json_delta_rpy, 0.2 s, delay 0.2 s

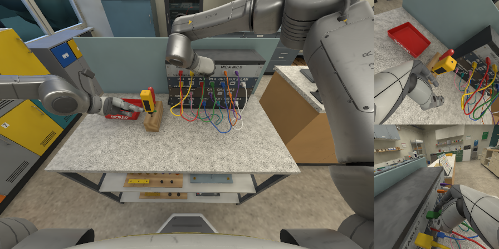R 742 -79 1119, 66 -2 -75, -3 -100 0, 9, tips 16 32 134, 17 66 135, 7 48 68, -11 47 60. L 527 196 1068, 12 -90 -42, -71 -37 59, 16, tips 15 -28 134, 16 -74 135, 7 -46 80, -11 -44 71. Base. Head 0 48. Camera 135 2 1412, 67 0 -74, 0 -100 0

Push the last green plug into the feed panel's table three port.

{"right": {"position": {"x": -14.8, "y": -0.2, "z": 18.0}, "grip": 0.17, "thumb": {"thumb_x": -1.1, "thumb_y": -5.1, "thumb_z": 0.0}, "index": {"index_x": -1.0, "index_y": 5.1, "index_z": -0.3}, "middle": {"middle_x": 0.1, "middle_y": -0.8, "middle_z": 4.3}, "ring": {"ring_x": 0.0, "ring_y": -1.3, "ring_z": 4.7}}, "left": {"grip": 0.16}}
